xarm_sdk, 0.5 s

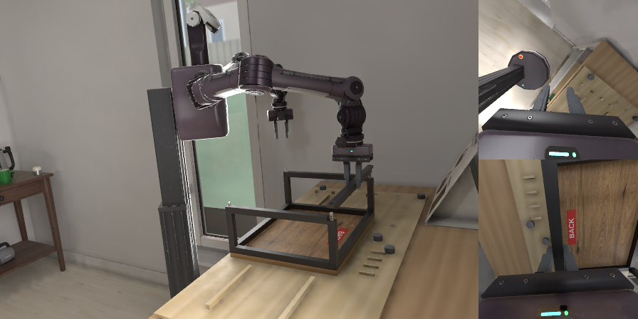R 512 -411 205, -1 0 -100, -85 52 1, 20. L 371 228 270, -1 0 -100, 100 0 -1, 34. Base. Camera 182 -1595 564, -1 98 -21, 100 -1 -9
right.set_servo_cartesian([512.1, -411.0, 205.3, 179.6, 0.0, -121.5])
right.set_gripper_position(152)
left.set_servo_cartesian([370.8, 227.6, 269.9, -179.7, 0.0, 90.1])
left.set_gripper_position(259)
base.move(0.0, 0.0, 0.0)

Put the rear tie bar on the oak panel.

right.set_servo_cartesian([512.1, -411.6, 189.4, 179.6, 0.1, -121.5])
right.set_gripper_position(1)
left.set_servo_cartesian([370.5, 227.6, 270.0, -179.7, 0.1, 90.1])
